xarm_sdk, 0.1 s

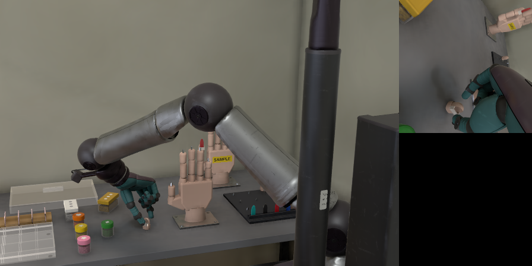R 519 243 34, -32 -28 -91, 65 -76 0, 16, tips 15 25 125, 15 69 125, 6 44 74, -10 40 66, -21 39 59. Camera -708 657 616, 88 -40 -27, -42 -91 1
arm.set_servo_cartesian([518.8, 243.0, 33.5, -180.0, 25.1, 40.9])
arm.set_gripper_position(144)
arm.move_thumb(15.5, 25.2, 124.6)
arm.move_index(15.3, 69.1, 125.5)
arm.move_middle(6.4, 43.9, 73.7)
arm.move_ring(-10.2, 39.8, 65.9)
arm.move_little(-21.5, 39.3, 59.2)

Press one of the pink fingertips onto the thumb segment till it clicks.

arm.set_servo_cartesian([518.8, 242.9, 31.2, -179.9, 25.0, 40.9])
arm.set_gripper_position(141)
arm.move_thumb(15.3, 25.0, 124.6)
arm.move_index(15.1, 69.2, 125.5)
arm.move_middle(6.4, 44.0, 73.7)
arm.move_ring(-10.3, 39.8, 65.6)
arm.move_little(-21.2, 39.2, 59.3)
